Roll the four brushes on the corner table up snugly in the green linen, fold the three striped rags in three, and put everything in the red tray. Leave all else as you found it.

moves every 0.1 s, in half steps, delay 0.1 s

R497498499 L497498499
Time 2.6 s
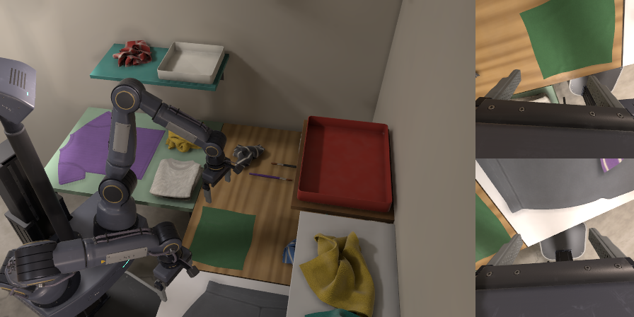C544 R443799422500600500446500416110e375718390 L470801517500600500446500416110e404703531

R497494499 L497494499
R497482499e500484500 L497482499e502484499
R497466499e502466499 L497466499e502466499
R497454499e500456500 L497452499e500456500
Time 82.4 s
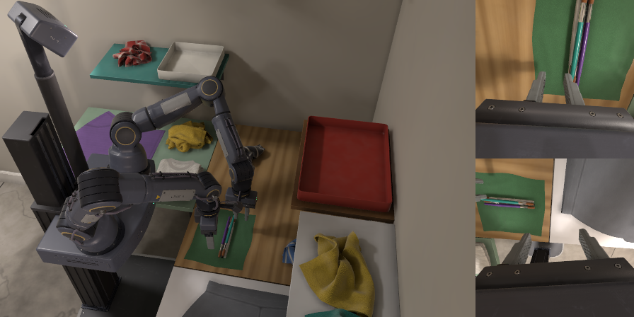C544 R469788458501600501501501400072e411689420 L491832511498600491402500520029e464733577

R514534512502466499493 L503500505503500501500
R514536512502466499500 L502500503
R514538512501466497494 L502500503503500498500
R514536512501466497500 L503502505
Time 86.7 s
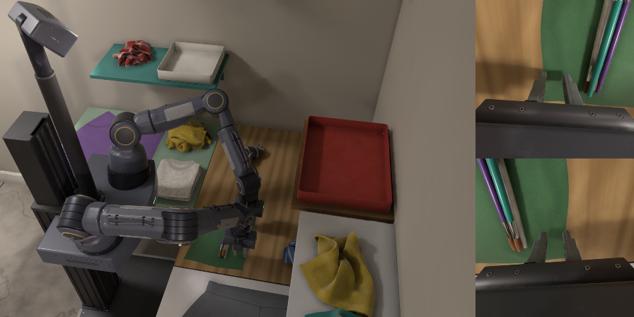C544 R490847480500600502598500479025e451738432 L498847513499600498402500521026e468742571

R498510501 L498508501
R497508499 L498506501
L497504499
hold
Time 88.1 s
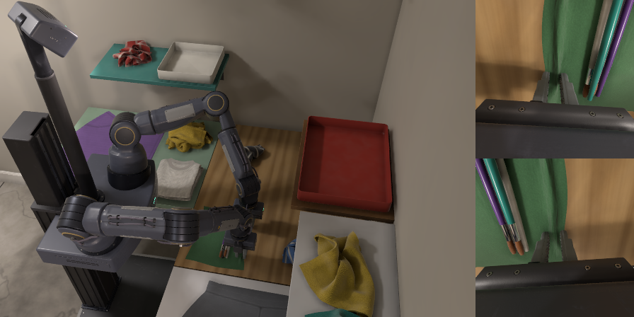C544 R491849480501600502598500479017e452740432 L498849513500600499402500521017e468744571

R497502499500500500496 L497502499498500501496
hold
R497502499500500500497
hold
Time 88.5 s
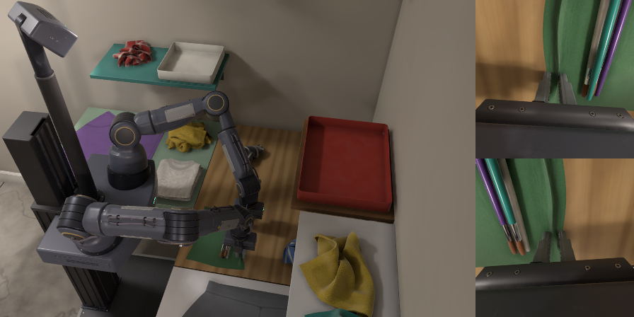C544 R491849480501600502598500479014e452739433 L498849513500600498402500521013e468744571

R497502499500500500497 L498502501500500500497
L498502501500500500506
hold
L497502499500500500497
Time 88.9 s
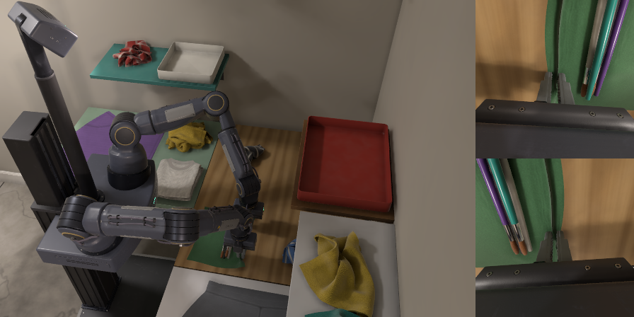C544 R491849480501600502598499479007e452739433 L498849513500600498402500521009e468744571

hold
L498504501500500500506
R497502499500500500505
hold
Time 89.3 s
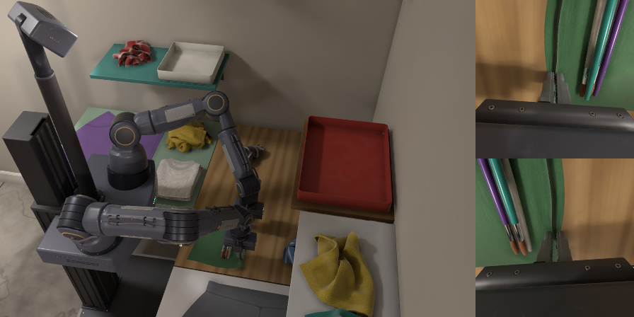C544 R491849480501600502598499479007e452739433 L498849513500600498402500521002e468744571

hold
hold
R497502499500500500497
hold
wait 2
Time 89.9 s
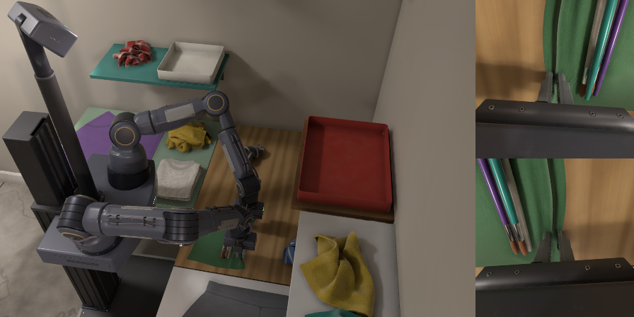C544 R491849480501600502598499479012e452739433 L498849513500600498402500521007e468744571

hold
hold
R497502499501500502497 L497502499500500500497
hold
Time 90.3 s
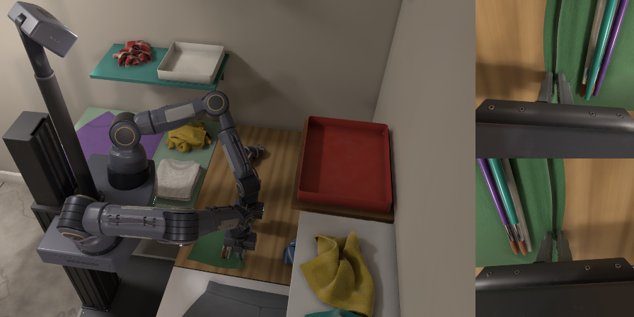C544 R491849480501600502598499479008e452739433 L498849513500600498402500521007e468744571

R497502499500500500503
L498502501500500500506
hold
hold
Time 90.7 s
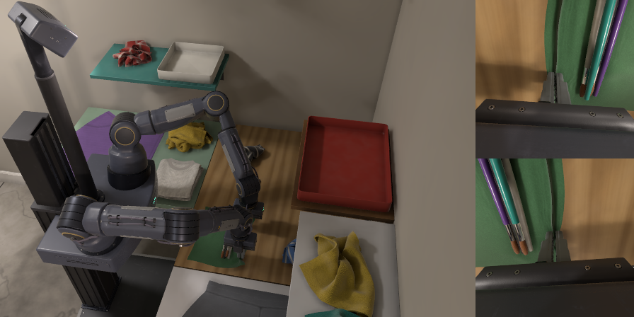C544 R491849480501600502598500479006e452740433 L498849513500600498402500521002e468744571

R497502499500500500497 L496502500500500500497
hold
L498502501
hold
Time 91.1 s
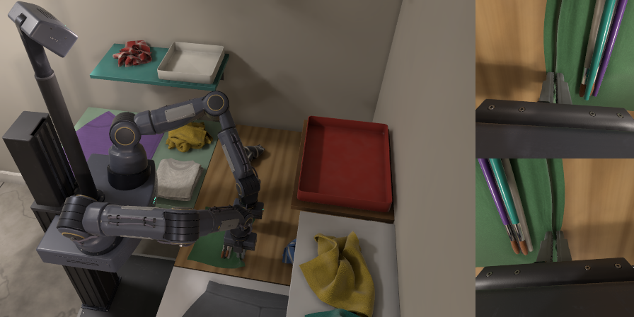C544 R491849480501600502598500479006e452739433 L498849513500600498402501521003e468744571

hold
hold
hold
L498502501500500500506
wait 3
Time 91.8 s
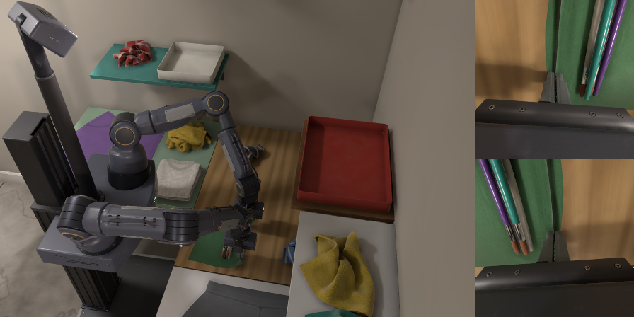C544 R491849480501600502598500479002e452739433 L498849513500600498402500521001e468744571

hold
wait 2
Le501492490
L496502500e502472468
Le500456453
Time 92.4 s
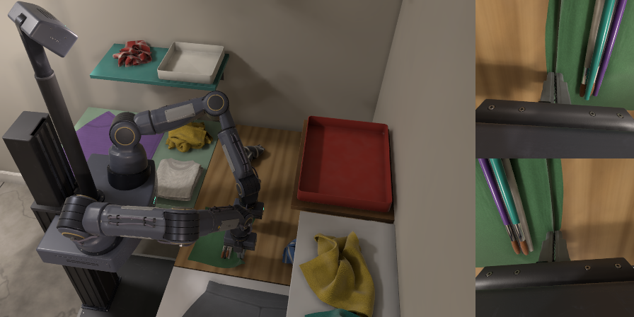C544 R491849480501600502598500479002e452739433 L498849513500600498402500521001e468743570

L498502501501500502500e498458447
Le497464445
Le495466445
Le493470446
